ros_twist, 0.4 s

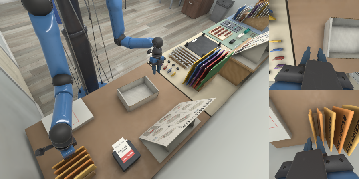R 533 -507 149, -3 -20 -98, 99 -12 0, 19. L 485 262 132, 28 -11 -95, -36 -93 0, 28. Base. Camera 833 -425 914, -36 46 -81, 72 69 7

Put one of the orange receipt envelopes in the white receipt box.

right_twist: {linear: {x: 0.004, y: -0.004, z: -0.027}, angular: {x: 0.00, y: 0.00, z: 0.02}}
right_gripper: {position: 0.019}
left_twist: {linear: {x: 0.000, y: 0.000, z: 0.000}, angular: {x: 0.00, y: 0.00, z: 0.00}}
left_gripper: {position: 0.028}
cmd_vel: {linear: {x: 0.000, y: 0.000}, angular: {z: 0.000}}
